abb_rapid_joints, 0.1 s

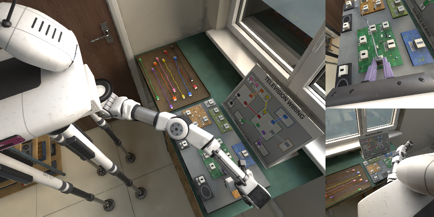R joints 40 96 129 36 -111 -113 23, 650 -422 65, 0 67 -74, 100 -1 -1, 18. Torso joints 593. Base. Camera 377 -591 1006, 11 54 -83, 93 -36 -11
MoveAbsJ [40.1,96.4,128.5,36.3,-111.0,-113.1,22.6], vmax, fine, tool0;
g_MoveTo 17.9;
Set_torso [592.6];
Set_base [0.0,0.0,0.0];

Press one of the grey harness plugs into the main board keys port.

MoveAbsJ [39.7,96.6,128.4,37.0,-111.1,-112.9,22.4], vmax, fine, tool0;
g_MoveTo 26.9;
Set_base [-0.1,0.0,0.0];
